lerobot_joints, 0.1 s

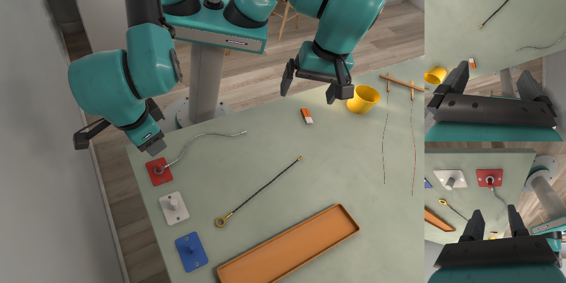R joints -16 69 39 -4 86 -115, 786 -37 137, -21 21 -96, -71 -70 0, 47. L joints -6 32 96 -24 57 20, 638 283 212, 0 0 -100, 0 -100 0, 94. Camera 1097 92 596, -58 0 -81, -14 99 10
{"right_j1.pos": -16.4, "right_j2.pos": 69.3, "right_j3.pos": 38.7, "right_j4.pos": -4.0, "right_j5.pos": 85.8, "right_j6.pos": -115.2, "right_grip.pos": 50, "left_j1.pos": -5.7, "left_j2.pos": 31.5, "left_j3.pos": 96.4, "left_j4.pos": -24.1, "left_j5.pos": 56.6, "left_j6.pos": 19.8, "left_grip.pos": 100}

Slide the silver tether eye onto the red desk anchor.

{"right_j1.pos": -16.4, "right_j2.pos": 69.7, "right_j3.pos": 37.7, "right_j4.pos": -4.0, "right_j5.pos": 86.5, "right_j6.pos": -115.3, "right_grip.pos": 50, "left_j1.pos": -5.7, "left_j2.pos": 31.5, "left_j3.pos": 96.4, "left_j4.pos": -24.1, "left_j5.pos": 56.6, "left_j6.pos": 19.8, "left_grip.pos": 100}
